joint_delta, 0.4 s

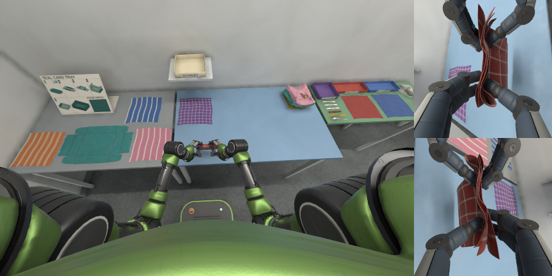R joints -11 -11 106 22 -86 -10, 482 -49 922, 65 50 -57, 67 -2 74, 0, tips 0 -7 143, 12 10 145, -12 10 145. L joints -15 -10 105 21 -85 -8, 482 24 922, 63 -52 -57, -66 1 -75, 0, tips 0 9 144, 12 -9 146, -12 -9 146. Torso joints 746. Base. Camera 97 -3 1733, 48 -2 -88, -4 -100 0

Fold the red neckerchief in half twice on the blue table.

R508526505506447515500t500511495i500491496m500492497 L507526506505446515499t500495498i500504499m500503499 B500500500
